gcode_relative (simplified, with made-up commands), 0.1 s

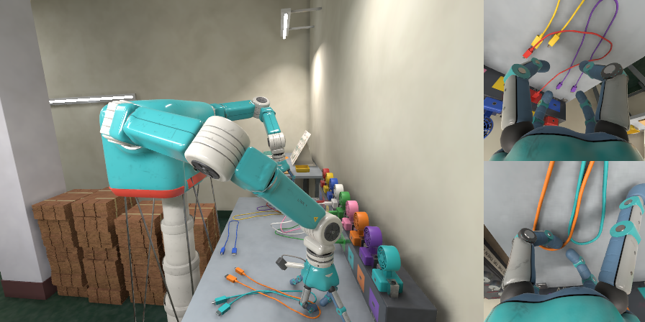R 513 -294 -2, 0 0 -100, 75 66 0, 12, tips 0 -13 110, 94 0 111, 0 13 110, -95 0 110. L 396 288 123, 11 11 -99, -99 1 -11, 60, tips 0 37 123, 36 0 123, 0 -37 124, -36 0 123. Base. Camera 466 -827 465, -22 96 -19, 97 22 -5

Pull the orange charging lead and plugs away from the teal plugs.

T1 G91 G1 X0.0 Y0.0 Z0.0 A0.0 B0.0 C0.0 S5.3
T1 M100 (thumb) 0.0 1.0 -0.1
T1 M100 (middle) 0.0 -1.2 -0.1
T2 G91 G1 X0.0 Y0.0 Z0.0 A0.0 B0.0 C0.0 S60.3
